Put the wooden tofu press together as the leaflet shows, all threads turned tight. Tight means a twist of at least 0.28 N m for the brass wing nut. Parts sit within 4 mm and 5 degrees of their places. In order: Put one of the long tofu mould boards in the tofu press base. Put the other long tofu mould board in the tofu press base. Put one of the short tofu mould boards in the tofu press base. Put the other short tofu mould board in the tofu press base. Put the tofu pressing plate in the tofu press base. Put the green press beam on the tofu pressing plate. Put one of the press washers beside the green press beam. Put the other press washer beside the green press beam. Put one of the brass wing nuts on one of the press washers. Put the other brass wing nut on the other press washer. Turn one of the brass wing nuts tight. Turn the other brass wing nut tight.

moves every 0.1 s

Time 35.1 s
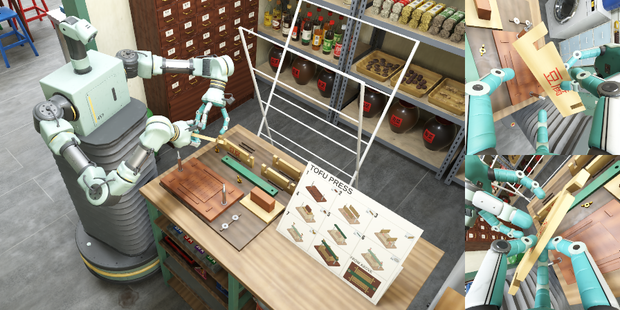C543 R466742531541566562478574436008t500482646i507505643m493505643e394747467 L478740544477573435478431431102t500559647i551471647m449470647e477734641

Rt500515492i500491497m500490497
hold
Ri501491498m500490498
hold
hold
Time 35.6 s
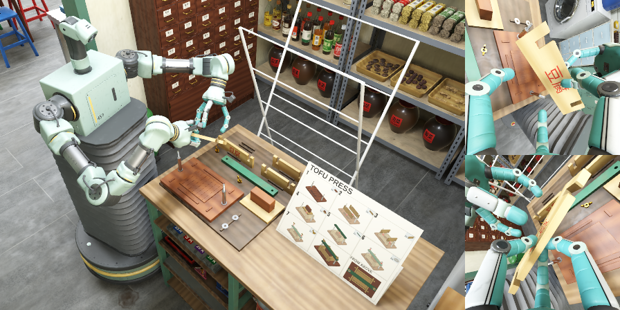C543 R466742531541566562478574436008t500483645i507505643m492505643e394747467 L479740545477573435478431431102t500559647i551471647m449470647e477733641

hold
R498498499
hold
hold
hold
R495510493495503504500e498500498 L501499511501496493500t500496500i496502500m503502500
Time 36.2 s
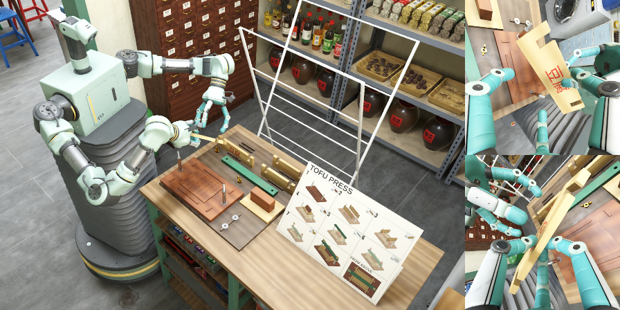C543 R466742531542566562478574436008t500482645i508505643m492505643e394746467 L478740545477573435478431431102t500559647i551471647m449470647e477733641

R491523485488506508500 L503499522502491486500t500488500i490506500m510506500
R487540474479511514500 L506499535504485477500i490506500m510506500
R484550468472515518500 L506499540505482473500t500492500i490506500m510506500
R482557464466519521500 L506499539505483474500t500496500i490506500m510506500
R482560464464520522500 L505499533504486478500t500492500i490506500m510506500
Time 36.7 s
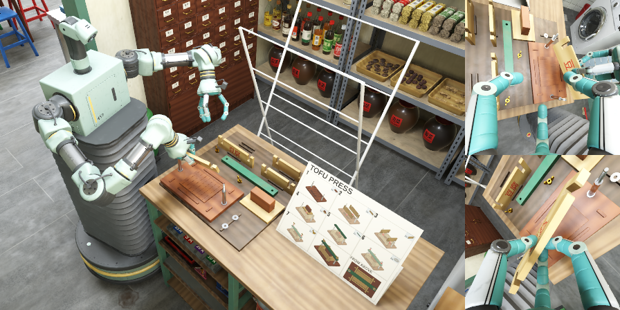C543 R461761519532590528452541422008t500482646i508505643m492505643e392740463 L482740559515578439473444422071t500546647i536479647m463479647e474729655

R486560469465519519500 L504499521503492486500t500489500i490506500m510506500
R490557476469517516500e519475512 Lt500488500i490506500m511506500
R493548486478512510500e516485512 L500499503t500488500i496503500m505503500
R496536493487507506500e511493509 Lt500495500i496503500m505503500
R497521497 L498498500500500500500t500495500
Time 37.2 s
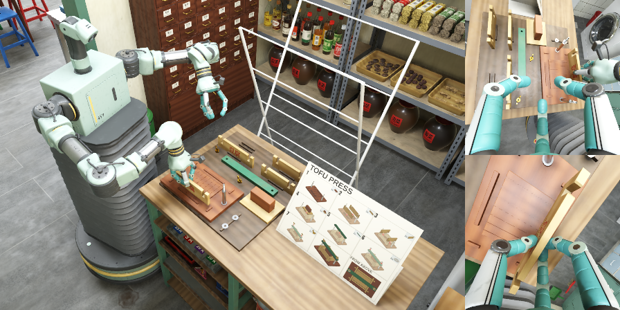C543 R458782510517598490433504426008t500482646i508505643m492505643e398731466 L484740563525577442473448419046t500531647i527485647m473484647e472726660

Lt500497499i494503498m506504498
Lt500498500i498500500m501501500
R498499500 Lt500499500
Li501499501
hold
R498499500
R498500500500501499500
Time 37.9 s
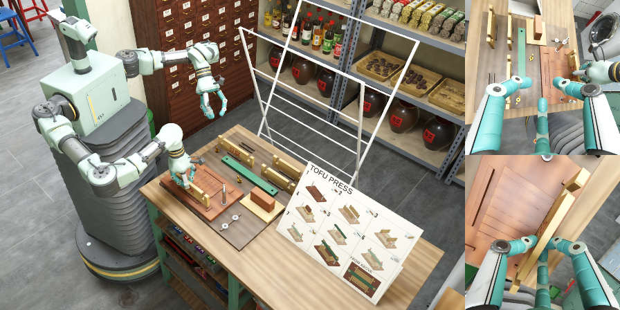C543 R457785510516598488433502426008t500482646i508505643m492505643e398731467 L484740563525577442473448419040t500528647i524486647m476486647e472727660

R497502500
R498505500
R498507500
R499507500
R499505500e501501501
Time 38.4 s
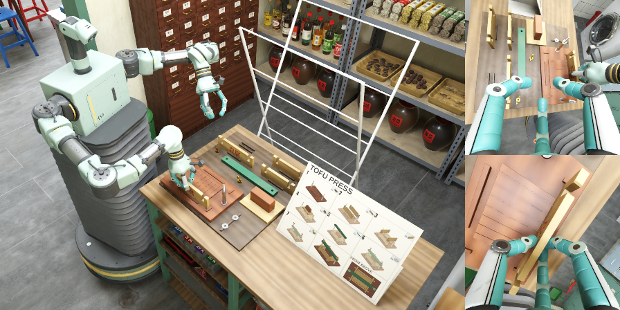C543 R457787510517598488432503427008t500482646i508505643m492505643e398733467 L483740563525577442473448419040t500528647i524486647m476486647e472727660

R498503500
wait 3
Rt500508496i500496499m500496499
Rt500500501i500500501m501500500
Rt500499500i501501500m499501500
Rt500497500i503501500m497501500
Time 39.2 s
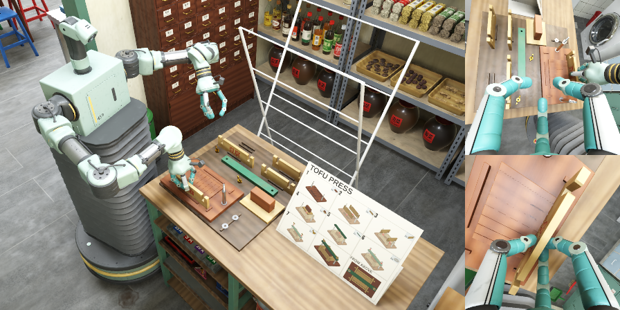C543 R457788510517598488432503427011t500480646i508506643m493506643e398733466 L483740563525577442473448419040t500528647i524486647m476486647e472727660

Rt500497499i504501500m495501500
Rt500494500i509504502m490504502
Ri510505502m490505502
Rt500498500i508504502m492505502
Rt500500501i505503502m495503502
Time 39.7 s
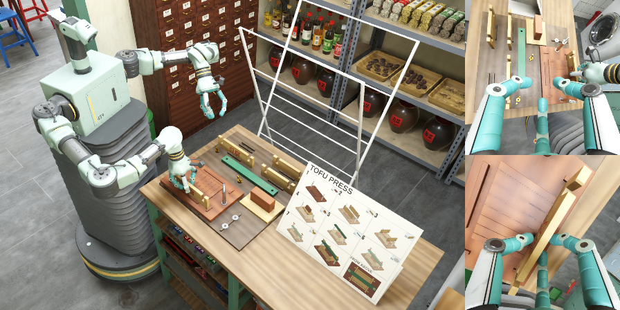C543 R457788510517598488432503427030t500475646i519511645m481511645e398733466 L483740563525577442473448419040t500528647i524486647m476486647e472727660

R499499500i503502501m497502501
Rm498501501 L501505502502501498500
L507516506505504496500
R497492501i501500500 L514530512510508493500
R495480502 L521543519516513489500
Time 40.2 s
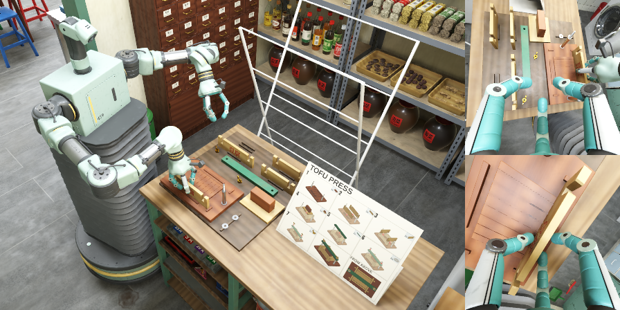C543 R457787510517598488432503427034t500475647i521512646m479513646e398733466 L487747566525580446466455418040t500528647i524486647m476486647e472728661

R492464503501500497500t500497499i503502500m497501500 L525551523520517487500
R489453502502499493500 L528556524523520486500
R484445497505498486500t500498500 L528558521524521486500
R479441489509497477500 L527558516523521487500
R477444484511497473500 L522553508520518490500
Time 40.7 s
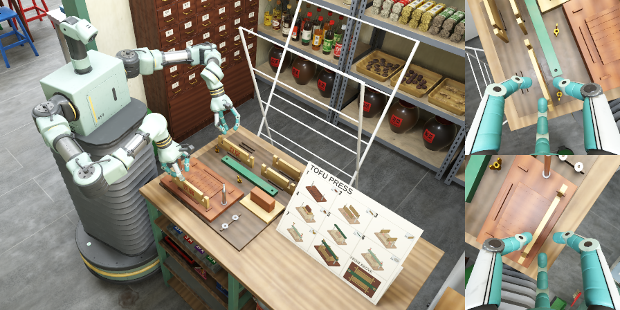C543 R453770510530595493435515426039t500472647i524514646m476514647e391725460 L497769575528589463440487421040t500528647i524486647m476486647e470730664

R478453482510498475500 L516545500514513494500
R484467487507499482500 L510531496508507497500
R491481493504499490500 L505517497
hold
R499497501
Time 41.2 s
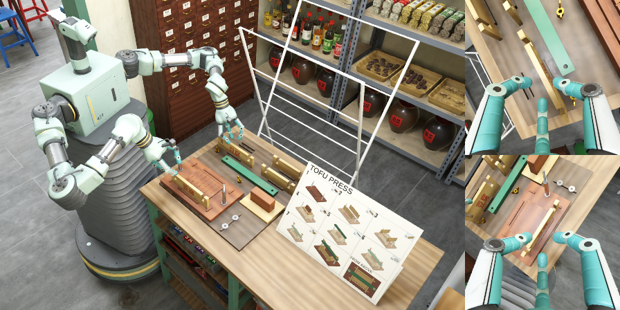C543 R448756505553585504443538427040t500472647i524514646m476514647e376727450 L502782575529591472431500428040t500528647i524486647m476486647e471733660

hold
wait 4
L499498500
hold
hold
L502507497t500498499i498502499m503501499
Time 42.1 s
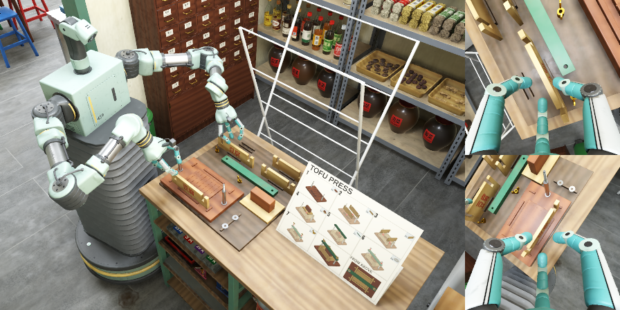C543 R448756505553585504443538427040t500472647i524514646m476514647e376727450 L502782575529591472431500428040t500528647i524486647m476486647e471733660

L505516494t500494498i493505497m508504497
L506523492t500496500i496503500m504502500
L506523492t500497501m503502501
L505519493t500498501i499501501m501501501
L504516495i500500501m500500501
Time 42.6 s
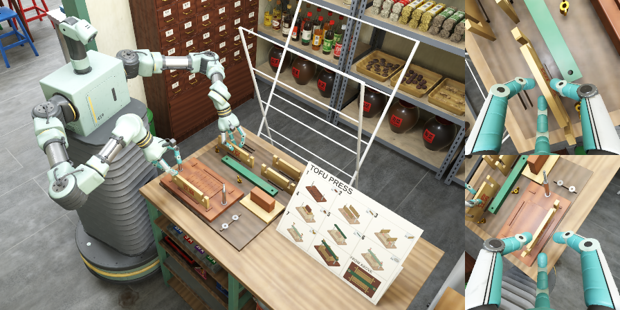C543 R448756505553585504443538427040t500472647i524514646m476514647e376727450 L505790572529591472431500428028t500522646i519489646m481489646e472738657

L502509497t500496499i495503498m505503498
Lt500498500i498501500m501501500
Lt500496499i494503498m506503498
Lt500498501i499500501m501501501
Lt500497501i497501501m503502501
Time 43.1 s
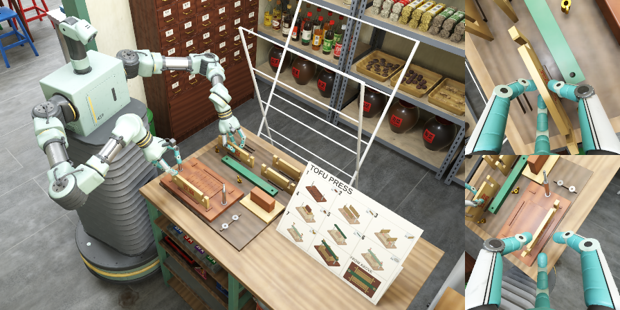C543 R448756505553585504443538427040t500472647i524514646m476514647e376727450 L506792571529591472431500428019t500518646i515491646m485491646e472739657

Lt500496501i498501501m502501501
Lt500499500i496502500m504502500
Lt500501500i496503500m505503500
Lt500501499i500501500
Lm505504499
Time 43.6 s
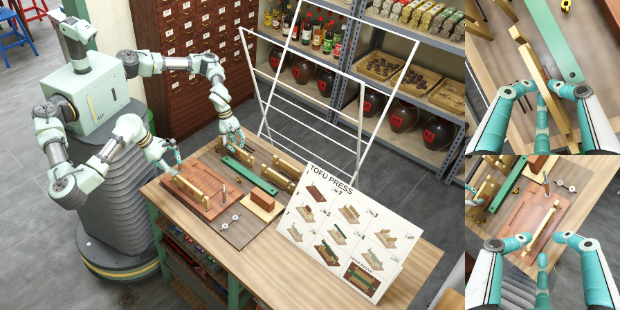C543 R448756505553585504443538427040t500472647i524514646m476514647e376727450 L506792571529591472431500428015t500519647i512493647m489493647e472739657

Lm505504499
Li501499500m505504500
Lm505504500
Lt500496498i496502498m504504497
Lt500491496i489507494m510507492
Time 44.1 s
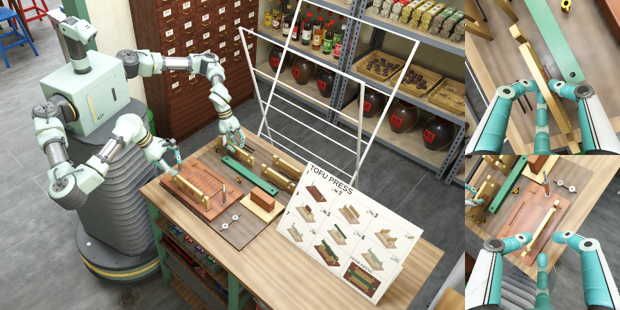C543 R448756505553585504443538427040t500472647i524514646m476514647e376727450 L506792571529591472431500428011t500519647i512493646m494495647e472739657

Lt500485493i483510490m516510487
Lt500485493m515511488
Li487508492m513511490
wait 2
L499494500
L499487500
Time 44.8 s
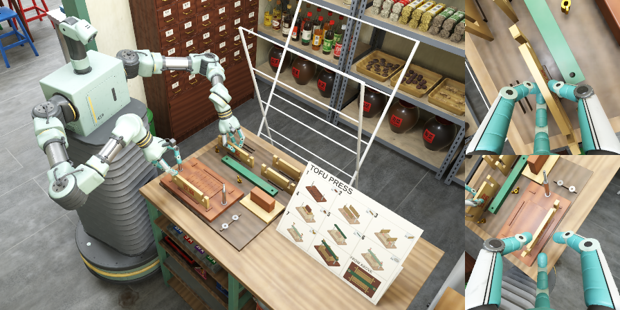C543 R448756505553585504443538427040t500472647i524514646m476514647e376727450 L506792571529591472431500428006t500518646i508495644m496495645e472739657

L499475500
L499466500
L499458500
L499457500
L499468500
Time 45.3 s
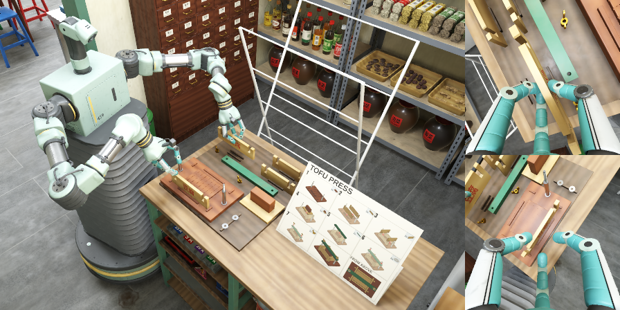C543 R448756505553585504443538427040t500472647i524514646m476514647e376727450 L506778571529591471431500428006t500518646i507495644m496495645e473732656

L499482500
hold
hold
Lt500485493m512511491
hold
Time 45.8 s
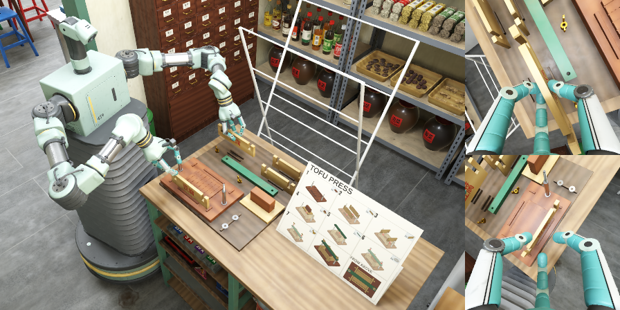C543 R448756505553585504443538427040t500472647i524514646m476514647e376727450 L506775571529591472431500428006t500518646i507495644m496495645e473730656

L494498493
L485498481
L474498464499500500500
L464496448498500501500
L458496438e511505442
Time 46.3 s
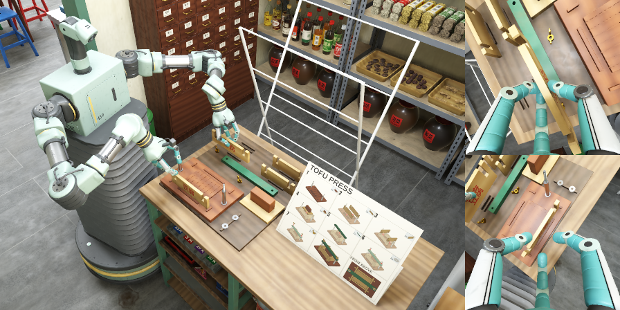C543 R448756505553585503443538427040t500472647i524514646m476514647e376727450 L498775559528591470431498428006t500518646i507495644m496495646e476730648

L455496433497500502500e508508434
Re501504501 L456502436497500502500
L460511442497499502500
L469520457498499502500
L481527475
